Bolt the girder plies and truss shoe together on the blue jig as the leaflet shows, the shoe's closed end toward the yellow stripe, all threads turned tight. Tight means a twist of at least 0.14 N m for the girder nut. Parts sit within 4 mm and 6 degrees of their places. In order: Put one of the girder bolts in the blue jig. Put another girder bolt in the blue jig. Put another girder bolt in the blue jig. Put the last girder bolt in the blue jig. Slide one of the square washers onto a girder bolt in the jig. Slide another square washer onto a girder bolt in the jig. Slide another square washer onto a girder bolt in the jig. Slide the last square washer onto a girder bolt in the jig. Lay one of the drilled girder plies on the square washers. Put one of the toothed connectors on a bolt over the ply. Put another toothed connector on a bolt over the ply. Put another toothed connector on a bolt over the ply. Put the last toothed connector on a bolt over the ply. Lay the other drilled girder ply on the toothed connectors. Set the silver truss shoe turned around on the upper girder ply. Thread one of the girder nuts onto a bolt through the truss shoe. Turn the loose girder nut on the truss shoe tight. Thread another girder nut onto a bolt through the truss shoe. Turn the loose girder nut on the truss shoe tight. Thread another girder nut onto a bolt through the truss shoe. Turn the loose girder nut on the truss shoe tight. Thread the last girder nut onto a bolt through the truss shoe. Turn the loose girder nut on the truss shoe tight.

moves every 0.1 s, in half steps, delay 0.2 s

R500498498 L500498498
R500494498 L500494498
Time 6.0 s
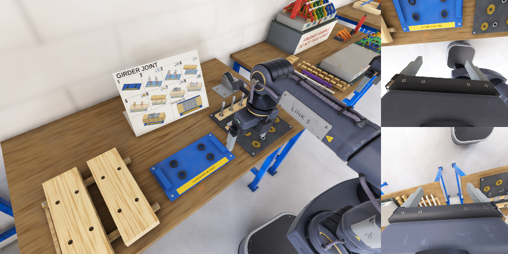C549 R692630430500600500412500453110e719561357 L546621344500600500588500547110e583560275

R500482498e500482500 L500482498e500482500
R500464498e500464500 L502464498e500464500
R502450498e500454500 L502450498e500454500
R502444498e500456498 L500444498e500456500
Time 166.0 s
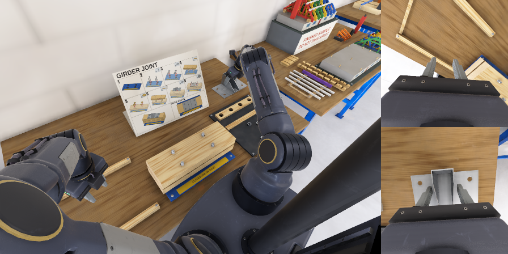C549 R560684501479594526577500563063e560598414 L436649311500600500538500593042e465543255

hold
hold
R500496498500500500460
R500496498500500500460
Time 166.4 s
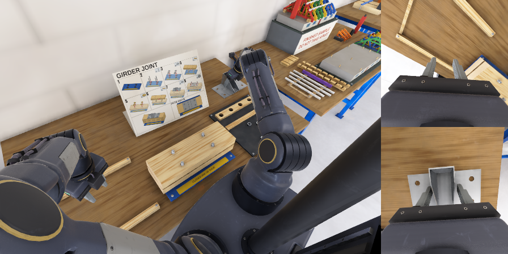C549 R561687501479594526577500563063e560600415 L436649311500600500538500593042e465543255

R500498498500500500460
R501498496500500500460
R501498496500500500460
R500498498502500500490
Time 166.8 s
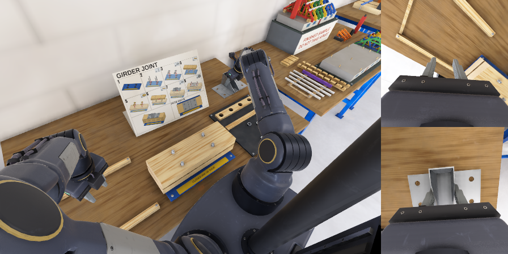C549 R560686501479594526577500563041e560600415 L436649311500600500538500593042e465543255

R500492498502498500490
R501482496500492500490
R499460496502482500500
R498430498502472500500
R497406495502462500500
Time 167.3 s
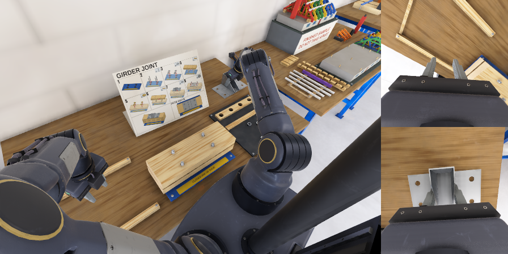C549 R560686501478594525576500565041e561599415 L436649311500600500538500593042e465543255

R499390494500452500500
R496386485500446500500
R492388470500440500500
R488410448500438500500
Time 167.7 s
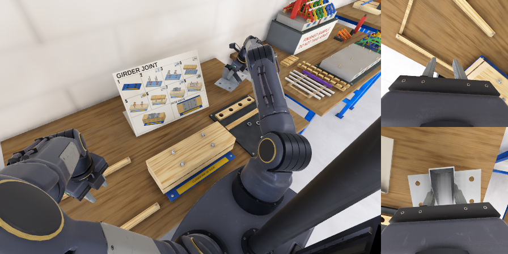C549 R560670500472594519556500583041e565594414 L436649311500600500538500593042e465542255

R483428428502436502500
R478452407500438502500e475420464
R476472393500442500500e471414455
R474486385500444500500
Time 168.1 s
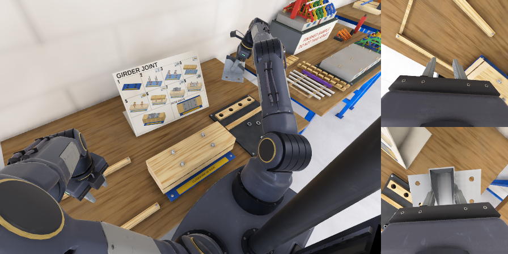C549 R558652491466594505514500599041e567585411 L436649311500600500538500593042e465543255

R474492383500444500500
R474492383498444500500
R472494384498446500500
R468494384498446500500
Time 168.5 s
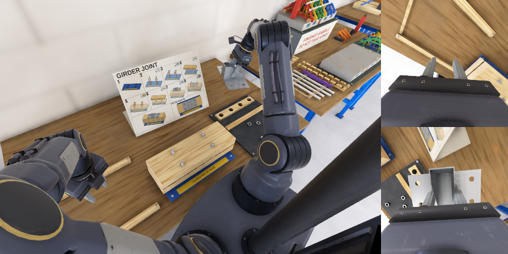C549 R553649469467594492473499596041e562567400 L436649311500600500538500593042e465543255

R467494388498446500500
R463494387500444500500
R462496391500446500500
R459496388498444500500
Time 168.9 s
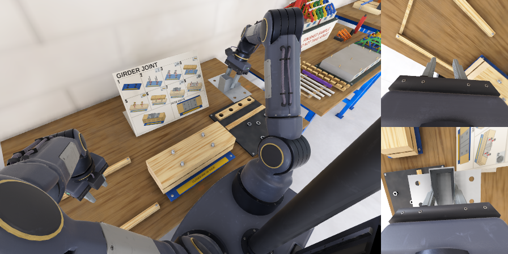C549 R546649446473594479438500578041e562555389 L436649311500600500538500593042e465543255

R460494393498446500500
R458494394500446500500
R455494398500446500500
R453494398500444500500
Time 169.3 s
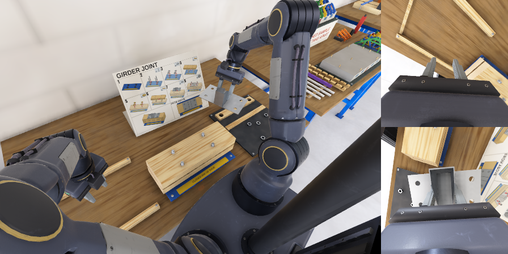C549 R538649423484594470412500548041e563547379 L436649311500600500538500593042e465543255

R455496402500448500500
R453496400498448500500
R453494400498446500500
R453494401500446500500
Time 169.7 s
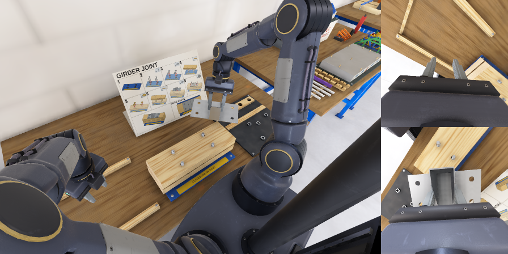C549 R529649402497594467400500510041e564543371 L436649311500600500538500593042e465543255

R453496401500446500500
R455496402500448500500
R457494410498450500500
R462502419498456502500
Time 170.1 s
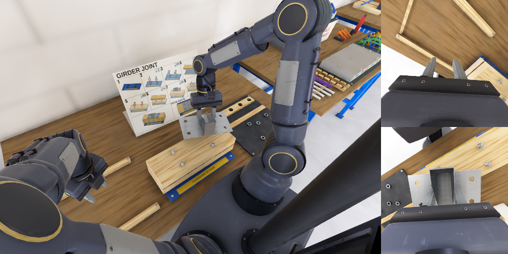C549 R518649381510594468404501470041e560541367 L436649311500600500538500593042e465543255

R471514441500466502500
R484522463500480500500
R493520483500492500500
R499512496
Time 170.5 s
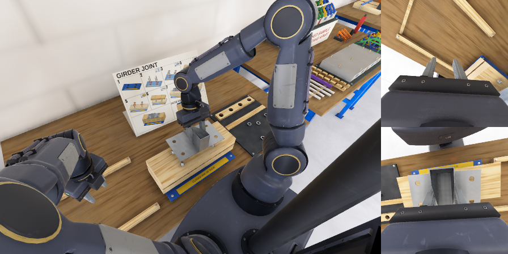C549 R510651365520594473419500442041e553541364 L436649311500600500538500593042e465543255

R502502500
R502496500500500500500
hold
hold
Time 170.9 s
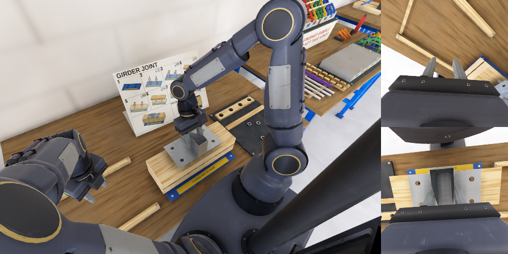C549 R509654363521594474421500439041e550542364 L436649311500600500538500593042e465543255

hold
R502496500
hold
R504498503
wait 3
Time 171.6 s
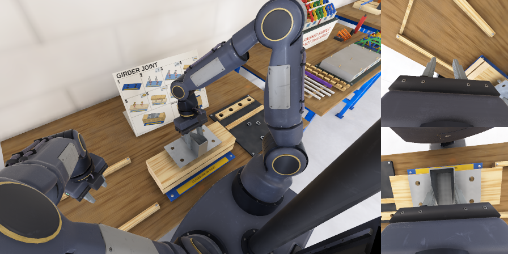C549 R510655363521594474421500439041e549542364 L436649311500600500538500593042e465543255

R502504498
R502512498
R502514498
R500512498
R500510498
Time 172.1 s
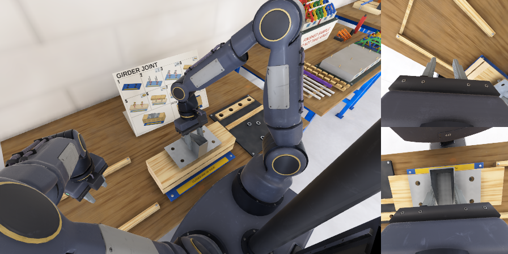C549 R510656363521594474421500439041e548543365 L436649311500600500538500593042e465543255

R502510498
R502510500e484504498
R502508500
R502504498
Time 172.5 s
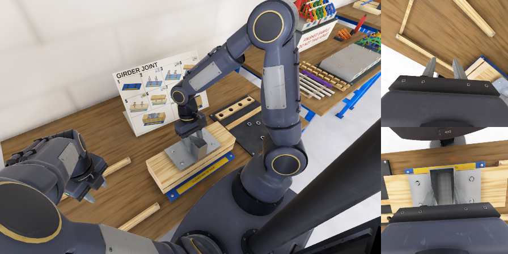C549 R510660363521594473421500439041e546544366 L436649311500600500538500593042e465543255

R502500498
hold
hold
R502504498502500500515 L500488498500500500487
R502502498 L493476495
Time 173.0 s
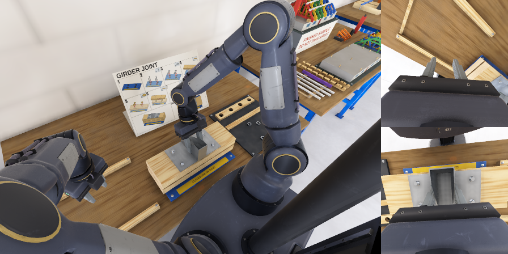C549 R510661363521594473421500439041e544544365 L436649311500600500538500593042e465542256

R502490498 L471470479
R502470500 L450474460
R502436502500498500500 L444484432
R502412510500490502500 L453498416
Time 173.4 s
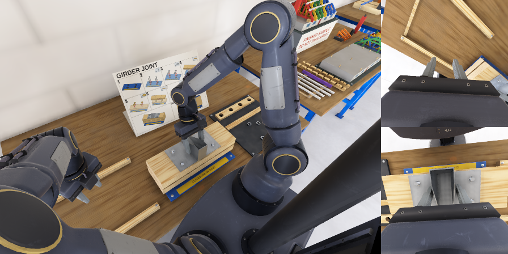C549 R510660363521594474421500439056e544544365 L432644308500600500538500593035e466542254

R506422539501466506500 L474512419
R509444572500442512500 L490522432
R510472589500428514500 L500524460
R514492591502424514500 L502518484
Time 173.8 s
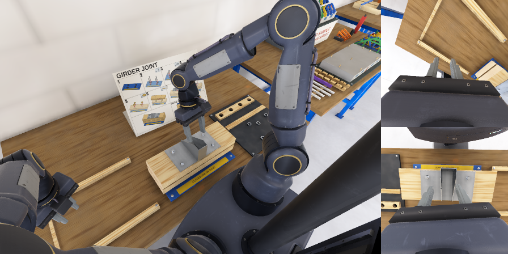C549 R510645369521595477432498427056e555540362 L424645292501600500538499593029e469541248

R521500588502424514500 L503510496
R525500583502424514500 L502504498
R533500576501426516500
R539500573501424516500
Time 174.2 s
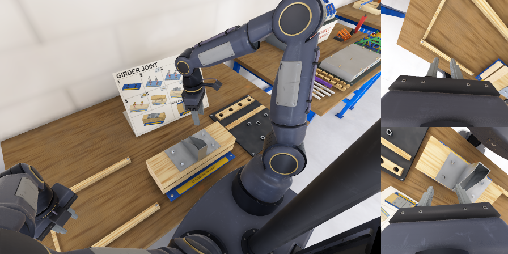C549 R513643388520597489480493402056e559541366 L424649289500600500538500593029e469542247

R546502568499424516500
R551504565500422514500
R550508556500426514500
R551512550500426514500
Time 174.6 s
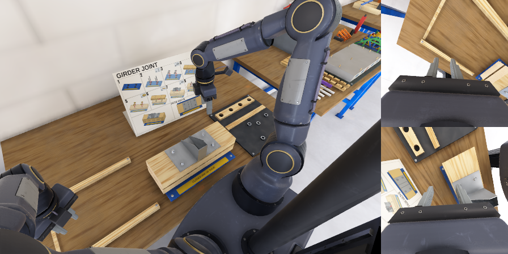C549 R521643403512599498535493406056e568541368 L424649289500600500538500593029e469542247

R542516539500436512500
R530516527498446510500 L502498498
R516514513499464506500
R507512505499478504500
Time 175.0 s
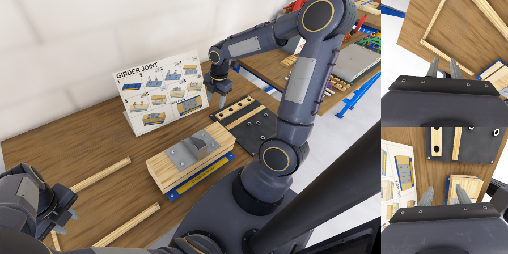C549 R530646413503600501575498434056e575541369 L424649289500600500538500593029e469542247

R504506501500490502500
hold
R502498498500500500500
hold
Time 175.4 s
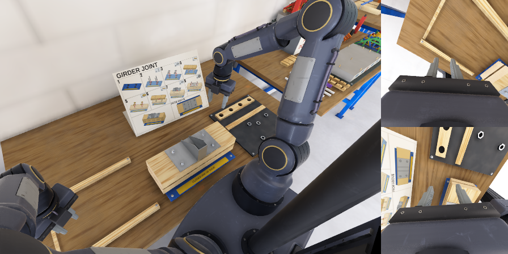C549 R532648414500600500584500446056e576542370 L424649289500600500538500593029e469542247

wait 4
R500498498 L502498500
hold
hold
L502500498
hold
B500500499
B497500490
B491501473
B484502455
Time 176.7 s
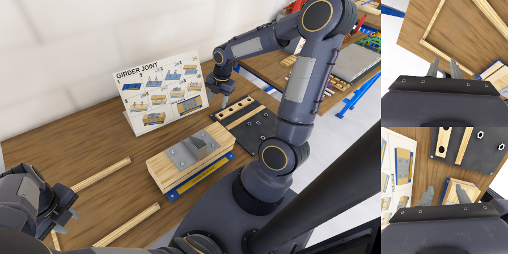C549 R532648414500600500584500445056e576542370 L424649289500600500538500592029e469542247

R505498497 B480502442
B479502439
B480502441
B484501452
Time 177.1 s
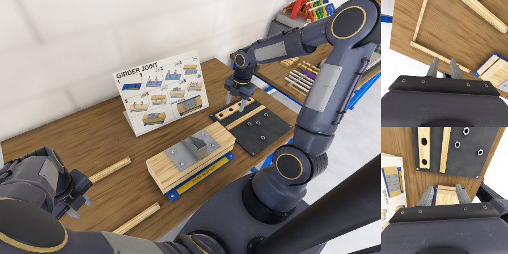C549 R555648410500600500576500434056e590542362 L430649301500600500550500586029e469541252

B490501468
hold
hold
hold
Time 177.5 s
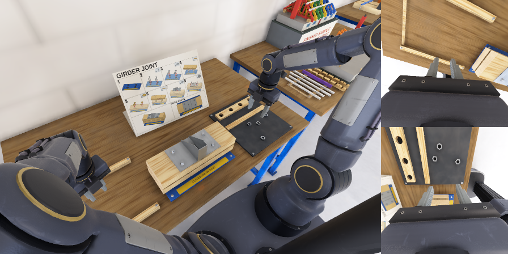C549 R573648404500600500567500426056e604542351 L437649311500600500561500580029e469542258

hold
hold
R503510505500494500473
R506526513500484500500
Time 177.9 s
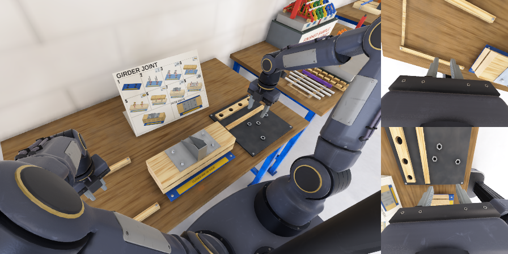C549 R573648404500600500567500426056e604542350 L436649311500600500560500580029e469542258

R512552528500470500500
R516574541500456500500
R518592551500446500500
R518596553502442502500
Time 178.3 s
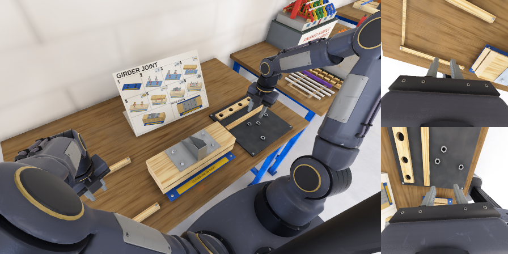C549 R574656408501600499578499437037e603544355 L436649311500600500560500580029e469542258

R517590547502446502500
R515572535502458500500
R509550520502472500500
R503530509502482500500
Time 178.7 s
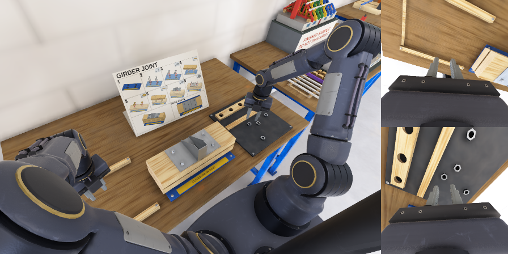C549 R578676419500600499596500472029e601556372 L436649311500600500560500580029e469542258

R500514502
hold
hold
R502500498500504500500
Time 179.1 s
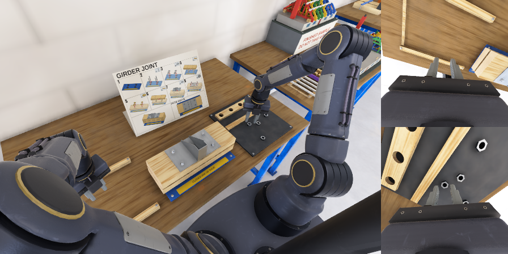C549 R578681421500600500598500482029e601561378 L437649311500600500560500580029e469542258

R502504498500512500500
R500508498500524500500
R500512498500532500500
R500516500500532500500
R502520500500528500500
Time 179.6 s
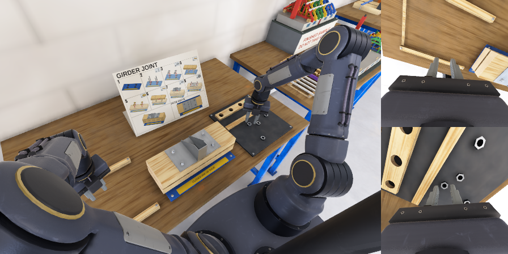C549 R578683421500600500597500474029e600562378 L437649311500600500560500580029e469542258

R500518500502518500500
R500514498
R500508498
R500504498
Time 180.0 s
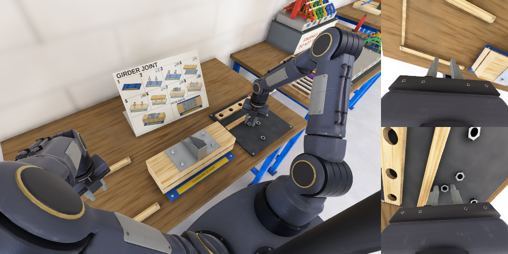C549 R578687421500600500590500456029e598564380 L436649311500600500560500580029e469542258

hold
hold
R500500498
hold
hold
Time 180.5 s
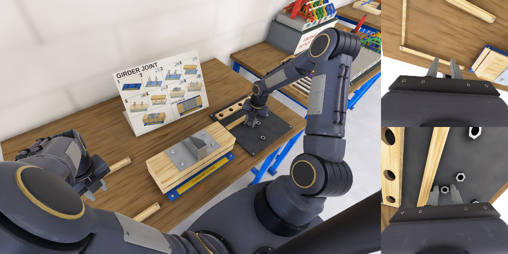C549 R578688421500600500590500455029e597564381 L436649311500600500560500580029e469542258

hold
R502498498500500500471
hold
R500498498
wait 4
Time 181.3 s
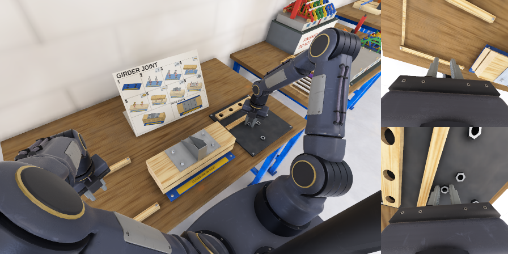C549 R578688421500600500590500455019e597565381 L436649311500600500560500580029e469542258

hold
R500490498500496500500
R500474498500492500500
R500446498500482500500
R498414498500470500500
R491388491500458500500
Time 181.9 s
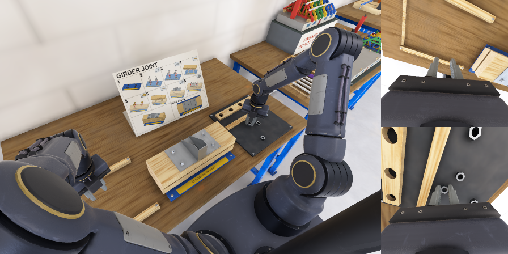C549 R578686421500600500591500458018e598563380 L436649311500600500560500580029e469542258

R478372482500448500500
R458378469498442500500
R436390458498436500500
R416410444498434500500
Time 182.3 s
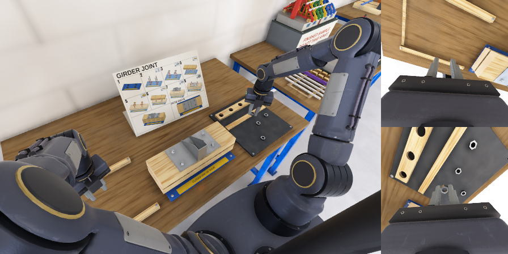C549 R576664419500600501599500485018e603553368 L437649311500600500560500580029e469542258

R401434432500438500500
R392460426500444500500
R388480424500448500500
R385492421498450502500
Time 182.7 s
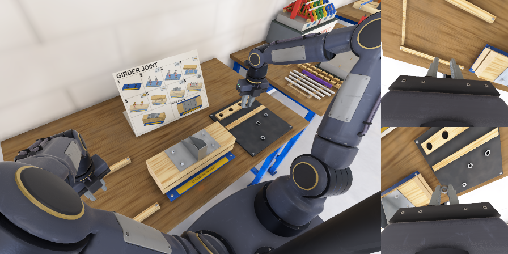C549 R560646409500600500595499530018e604546358 L436649311500600500560500580029e469542258

R383498421498450502500
R388500424500454500500e438508519
R386500423500454500500e430510517
R386498423500454502500
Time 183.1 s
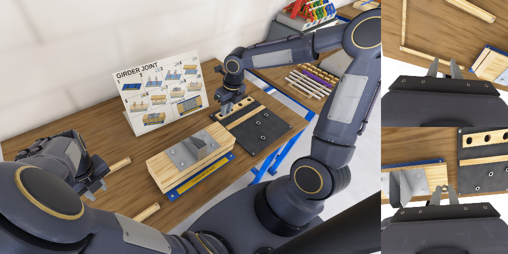C549 R536643393500600500578500563018e596546360 L436649311500600500560500580029e469542258

R386498423500454502500
R386498423500454502500
R386500423500452502500
R401510432500458500500
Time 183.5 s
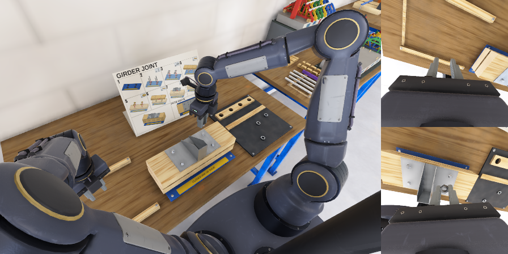C549 R512643377501600500552500585018e580549364 L436649311500600500560500580029e469542258

R422530445500468500500
R451548464500480502500
R478558482500490502500
R499554496
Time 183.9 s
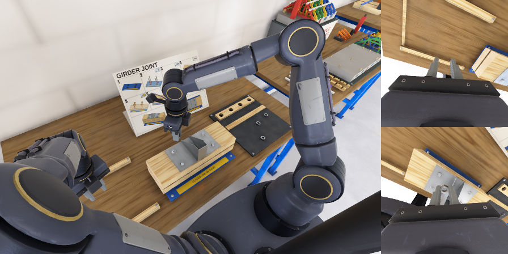C549 R491646363501600500525499597018e562555365 L436649311500600500560500580029e469542258

R504542501
R504526501
hold
R504502501
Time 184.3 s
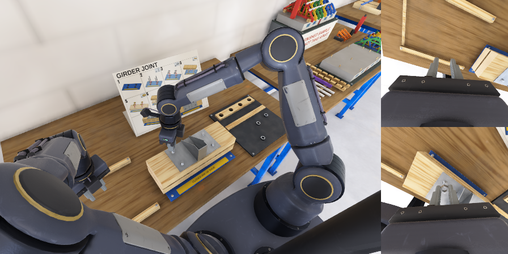C549 R488657360501600500520500598018e556560367 L436649311500600500560500580029e469542258

hold
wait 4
R504498501
hold
hold
